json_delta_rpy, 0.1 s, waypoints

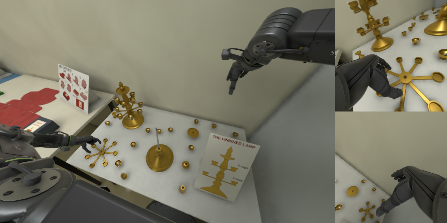R 556 -82 1206, 0 0 -100, 100 0 0, 81, tips 13 -10 103, 18 89 104, 3 90 105, -11 90 102, -24 88 86. L 299 570 773, -8 -36 -93, -98 22 0, 40, tips 13 -4 104, 12 -75 105, 5 -37 62, -8 -34 56, -18 -33 50. Base. Camera 130 28 1439, 66 22 -72, 32 -95 0

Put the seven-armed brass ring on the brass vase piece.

{"right": {"position": {"x": 0.1, "y": -0.4, "z": -0.2}, "rotation": {"roll": 0.0, "pitch": -0.1, "yaw": 0.0}}, "left": {"position": {"x": 1.6, "y": -20.6, "z": -25.0}, "rotation": {"roll": 0.2, "pitch": 0.4, "yaw": 0.1}, "grip": 0.50, "thumb": {"thumb_x": -0.3, "thumb_y": 0.3, "thumb_z": 0.1}, "index": {"index_x": 0.0, "index_y": -0.2, "index_z": 0.0}, "middle": {"middle_x": 0.0, "middle_y": 0.0, "middle_z": -0.7}, "ring": {"ring_x": -0.1, "ring_y": -0.2, "ring_z": -0.4}, "little": {"little_x": 0.9, "little_y": -0.3, "little_z": -0.7}}, "base": {"forward": -0.2, "left": -0.2, "turn_left": 0.0}}
